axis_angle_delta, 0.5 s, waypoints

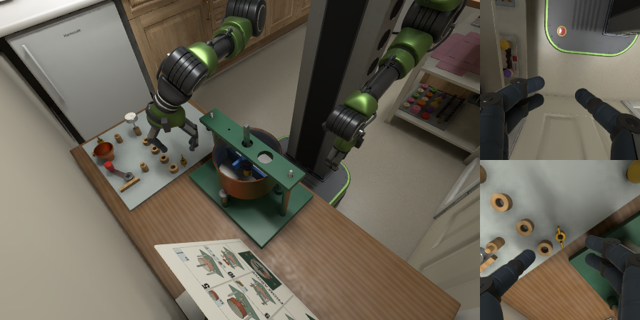R 542 -83 886, 0 0 -100, -83 56 1, 59, tips 0 -38 145, 12 37 147, -12 37 147. L 153 220 726, 0 0 -100, -100 1 0, 36, tips 0 27 146, 12 -26 147, -12 -26 147. Base. Camera 725 387 1429, -39 -46 -80, -72 70 -4

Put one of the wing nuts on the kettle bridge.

right position: -0.1 0.0 -2.2; rotation: 0.16 -0.97 0.19 0.3; gripper: 5.9; thumb: 0.0 0.0 0.0; index: 0.0 0.0 0.0; middle: 0.0 0.0 0.0
left position: 0.0 0.0 0.0; gripper: 3.7; thumb: 0.0 0.1 0.0; index: 0.0 0.0 0.0; middle: 0.0 0.0 0.0
base: 0.0 0.0 0.0
